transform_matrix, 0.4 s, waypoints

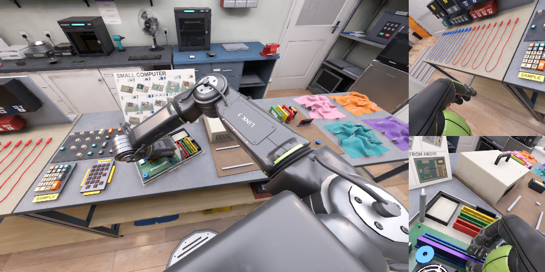R 485 -49 66, 26 -1 -97, 5 -100 3, 7, tips 15 36 124, 24 57 125, 6 58 125, -10 40 66, -21 39 59. L 348 470 219, 0 0 -100, -82 -57 1, 96, tips 15 12 123, 21 -106 124, 4 -106 125, -13 -107 122, -28 -104 102. Base. Head -28 48. Camera 92 -34 571, 59 -32 -74, -47 -88 0
right matrix: 0.965 0.053 0.256 0.485 0.058 -0.998 -0.011 -0.049 0.255 0.025 -0.967 0.066; gripper: 0.007; thumb: 0.015 0.036 0.124; index: 0.024 0.057 0.125; middle: 0.006 0.058 0.125; ring: -0.010 0.040 0.066; little: -0.021 0.039 0.059
left matrix: 0.567 -0.824 -0.004 0.348 -0.824 -0.567 -0.004 0.470 0.001 0.005 -1.000 0.219; gripper: 0.096; thumb: 0.015 0.012 0.123; index: 0.021 -0.106 0.124; middle: 0.004 -0.106 0.125; ring: -0.013 -0.107 0.122; little: -0.028 -0.104 0.102
base: 0.000 0.000 0.000
head: -0.490 0.837

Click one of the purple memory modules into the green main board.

right matrix: 0.984 0.072 0.162 0.496 0.074 -0.997 -0.007 -0.049 0.161 0.019 -0.987 0.068; gripper: 0.000; thumb: 0.015 0.042 0.124; index: 0.024 0.051 0.126; middle: 0.006 0.052 0.125
left matrix: 0.567 -0.824 -0.004 0.349 -0.824 -0.567 -0.003 0.470 0.000 0.004 -1.000 0.219
head: -0.483 0.837
